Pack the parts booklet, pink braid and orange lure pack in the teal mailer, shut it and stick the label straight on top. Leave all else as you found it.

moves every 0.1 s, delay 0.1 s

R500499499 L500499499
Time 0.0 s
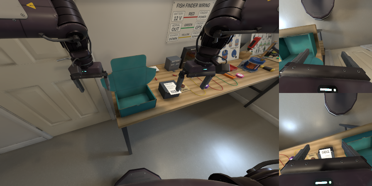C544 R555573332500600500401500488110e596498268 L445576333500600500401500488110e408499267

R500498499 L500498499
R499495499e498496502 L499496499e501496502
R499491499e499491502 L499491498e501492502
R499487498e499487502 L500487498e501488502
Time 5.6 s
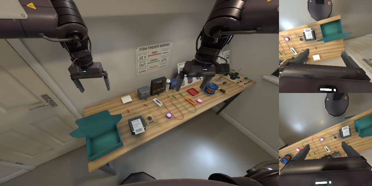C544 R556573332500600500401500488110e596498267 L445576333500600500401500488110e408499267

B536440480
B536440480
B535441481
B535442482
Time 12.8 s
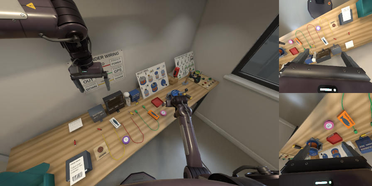C544 R559655372502587550400502501110e556627255 L445576333500600500401500488110e408499267

R490499497497498501500e493499506
R494499498498499501500
hold
hold
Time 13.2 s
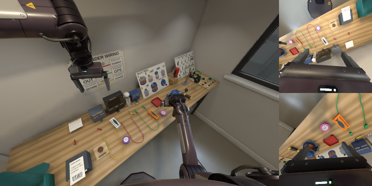C544 R555655371499588547400500498110e552627257 L445576333500600500401500488110e408499267

hold
hold
R500499498
hold
R500499498
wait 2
R501513503498500500482 L494506499501499500500
R501528509496500500500 L488514500502498501500
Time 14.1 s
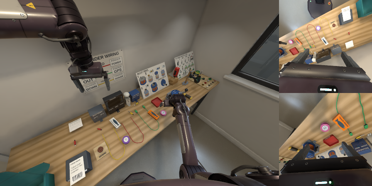C544 R555655371499588547400500499110e552627257 L445576333500600500401500488110e408499267

R500538513494500500500 L479524502503497501500
R500542514493500500500 L471531504504496502500
R500537512494500500500 L467536504505495502500
R500527508496500500500 L467537503506494502500e474524500
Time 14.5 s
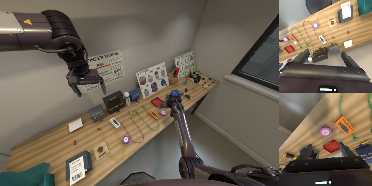C544 R555671376499592538400500499092e553625264 L436586335498600504401499484110e400504267

R501513502498500500500 L467537501506494502500e474527500
L467536501506495502500e475530500
R500499498 L467537502506495502500e476534500
L467538504506494502500e478535499
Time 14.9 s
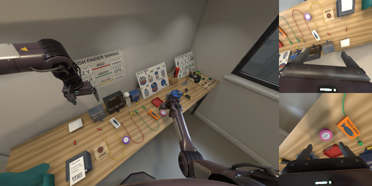C544 R556678378499594535400500499092e554623268 L422603336494599512403498475110e389515265

L466537504505494502500e480534497
L467537504505495502500e482534495
L467537504506495502500e484536494
L468536503506495503500e485538492
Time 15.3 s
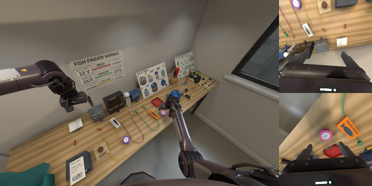C544 R556678378499594535400500499092e554624268 L407621338490598519406497467110e379531263

L467537503506495503500e489533493
R501499499 L467537503506494502500
L468536504506494502500e494524493
L468536504506495502500e496521496
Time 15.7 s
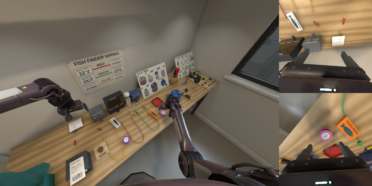C544 R556678378499594535400500499092e554624268 L391637340485595526409497458110e374544259

L467537503506495502500
L468536504506495502500
L468536504506495502500
L469535505506495502500
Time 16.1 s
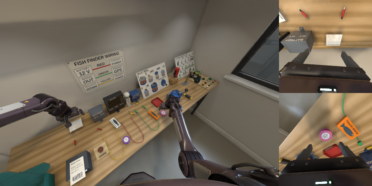C544 R556678379499594535400500499092e554623268 L376655342480592532413498451110e372553257

L473531504506495502500
L479525503505496501500
L486517502504498501500
L491511502502499501500
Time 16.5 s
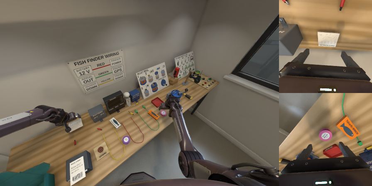C544 R556678378499594535400500499092e554623268 L363669344474589537417499444110e373560259

hold
L501500500501500500500
hold
hold
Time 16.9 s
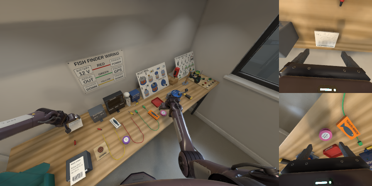C544 R556678378499594535400500499092e554623268 L360673345473588539418500443110e374562259

hold
hold
L502498499
L502497499
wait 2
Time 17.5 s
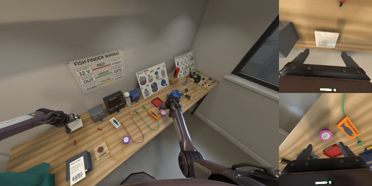C544 R556678378499594535400500499092e554623268 L361672344473588539418500443110e374561259

hold
L502499499e500507498
Le499513494
Le499515492
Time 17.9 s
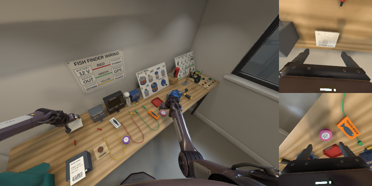C544 R556678379499594535400500499092e554623268 L361672344473588539418500443110e373564257

Le500514494
Le500514493
Le501515494
Le502516495
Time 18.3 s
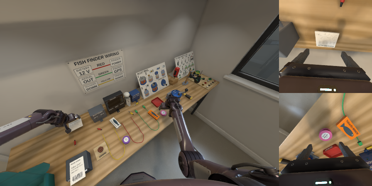C544 R556678379499594535400500499092e554623268 L361672344473588539418500443110e373568254

Le502515494
Le502515494
Le503515495
Le504516495
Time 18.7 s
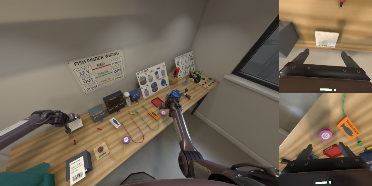C544 R556678379499594535400500499092e554623268 L361672344473588539418500443110e373574250

Le505517495
Le505517495
Le506517496
Le507518496
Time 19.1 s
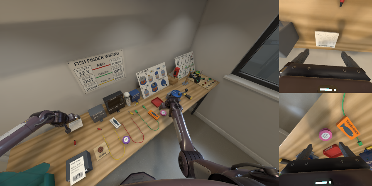C544 R556678379499594535400500499092e554623268 L361672344473588539418500443110e374581247

Le507518496
Le509520496
Le510520496
Le511520496
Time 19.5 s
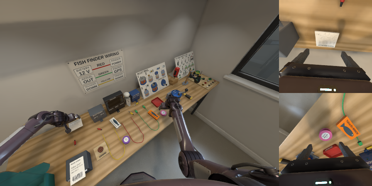C544 R556678379499594535400500499092e554624268 L361672345474588539418500443110e377588243

Le513521497
Le514522497
Le516522498
Le517522498
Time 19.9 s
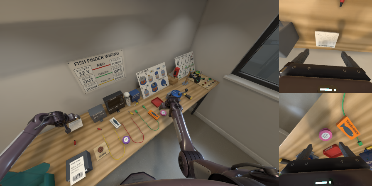C544 R556678379499594535400500499092e554623269 L361672345474588539418500443110e382597241

L501498499e518521499
Le520521500
Le521520501
Le520518502
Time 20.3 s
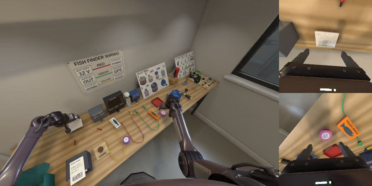C544 R556678379499594535400500499092e554623269 L361672344474588539418500443110e389607239

hold
L501499499
hold
hold
R500513499 L499505501496500498500
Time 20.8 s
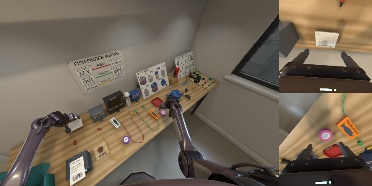C544 R556678379499594535400500499092e554623269 L361672344473588539418500443110e394611239

R499526500 L497513503492500495500
R500528500499500500500 L497518505490500493500
R501523500 L498519505490500493500
R501521498 L499517503493500495500
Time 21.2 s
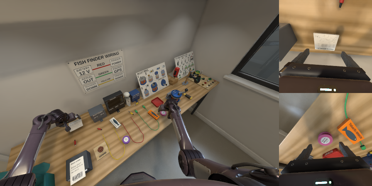C544 R555687379499594534400500499092e554623270 L359678346479593530418500443110e396609249

R501517498501500500460 L500516500496500498500
R501509498501500500460 L501516498
R501502498500500500460 L501515498500500500500
L501515499
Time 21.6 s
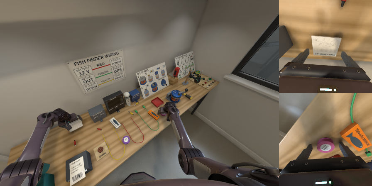C544 R555694379500594534400500499092e554622271 L358686347484596522418499443110e397607257

R501499499500500500460 L501514499
L502509499
hold
hold
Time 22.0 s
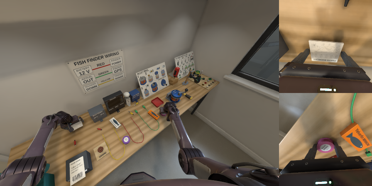C544 R555694379500594534400500499057e554622271 L359692347484596522418500443110e398606259

L501498498500500500482
R500500499500500500492
L501498499
hold
hold
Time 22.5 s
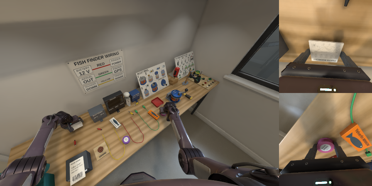C544 R555694379500594534400500499056e554622271 L358692347484596522418500443099e398606259

hold
L501498499500500500492
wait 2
R501485499 L502483498501501501500
R501469499 L504466497503501502500
R501456499 L508456491504502502500
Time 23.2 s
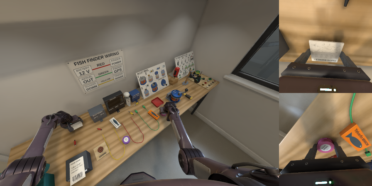C544 R555692378500594534400500499056e554623270 L359690347484596523417500444099e398607257

R500451496 L514455484505503503500
R495451491500499500500 L524465475506503504500
R488457483500498500500 L533479468506504505500
R479471472501497500500 L537487465506504505500
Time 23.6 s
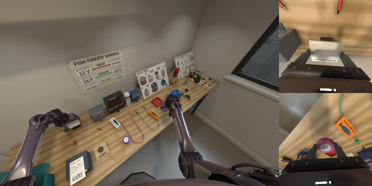C544 R554672377500594534400500498056e554624267 L365672341480593531415500447099e396612241

R473484463501496500500 L538490464506504505500
R470493459501495500500 L538492463507504505500
R470496460501495501500 L539492464507505505500
R475497467501496501500 L540492465506505505500
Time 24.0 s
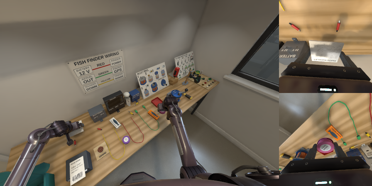C544 R541663360498593536400501491056e553628250 L383667324475587543412497453099e396611211

R483498476 L541492467506505505500
R492500488500499500500 L545492473506505505500
R498500497 L549492479504505504500
L551494487502505502500
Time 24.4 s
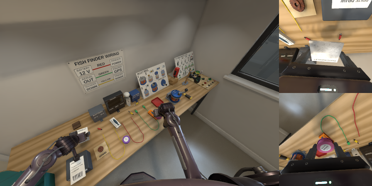C544 R535662353496593537401501488056e555629246 L399664312472581551409495459099e390600200

R501500500 L552495496500506501500
L552496506498506500500
L552498515496506498500
L550500523494506497500
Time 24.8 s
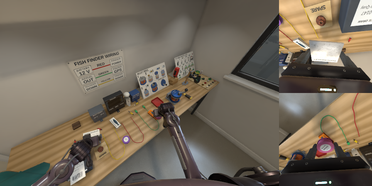C544 R534662352496593537401500488056e555629245 L421662310475581553406493467099e385599208

L547501528493506496500
L545501531493505496500
L544501532492505496500
L543500532492505496500
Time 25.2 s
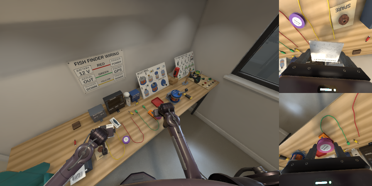C544 R534662352496593537401500488056e555629245 L442662322483587547403495476099e403618220

L543500532492505496500
L541500531493505496500
L538500529493505496500
L529499522495504497500
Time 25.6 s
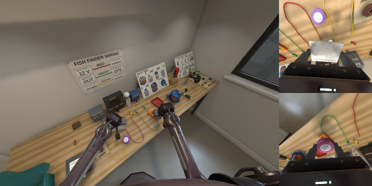C544 R534662352496593537401500488056e555629245 L460663337492593536401498484099e426627237

L520499514497502498500
L509499505
hold
hold
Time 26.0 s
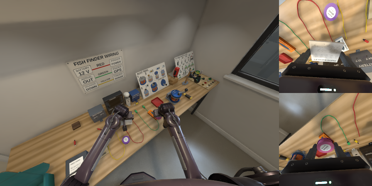C544 R534662352496593537401500488056e554629244 L470663344496595531401500488099e435626246

hold
hold
hold
L499500499
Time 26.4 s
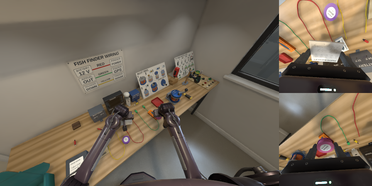C544 R534662352496593537401500488056e555629244 L470663344496595531401500488099e435626246

L498501499
hold
L499499499
hold
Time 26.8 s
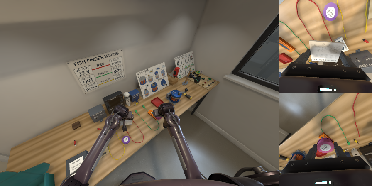C544 R534662352496593537401500488056e555629244 L469664344496595531401500488099e435626246

hold
B498501501
B491505508
B479512517
B466518526
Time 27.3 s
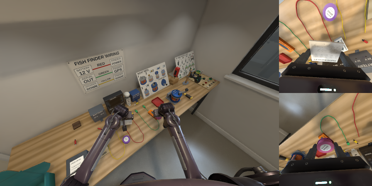C544 R534662351496593536401500488056e554628243 L469664344496595530401500488099e434626244

B456522534
B450525539
B448527541
B449526540
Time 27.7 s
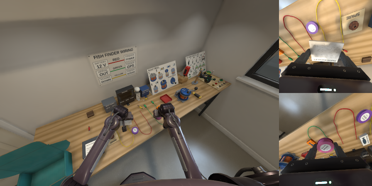C544 R534662351496593537401500488056e555629243 L469663343496595531401500487099e435626244

B453524537
B460520531
B470515524
B483509514
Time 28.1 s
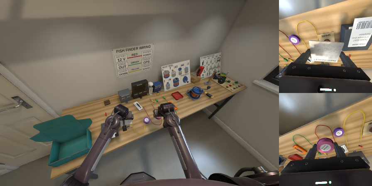C544 R535662353496593537401501488056e556629246 L470663345496595531401500488099e436626247

B494505506
B498507504
B497517508
B494528514
